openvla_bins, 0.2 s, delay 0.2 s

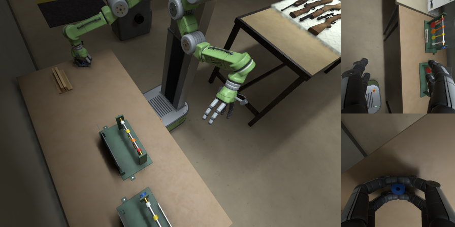R -595 -336 1221, -12 50 86, 99 1 14, 0, tips 18 -6 129, 18 4 129, -18 4 129, -18 -5 129. L 217 16 822, -27 84 48, -73 14 -67, 126, tips 18 74 147, 18 -74 147, -18 -74 147, -18 74 147. Base. Camera 948, 12 -50 -86

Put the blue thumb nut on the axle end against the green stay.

129 123 119 128 128 128 0 128 128 128 128 128 128 128 128 128 128 128 128 128 128 128 128 128 128 255 128 128 128 128 128 128 128 128 128 128 128 128 128 128 128
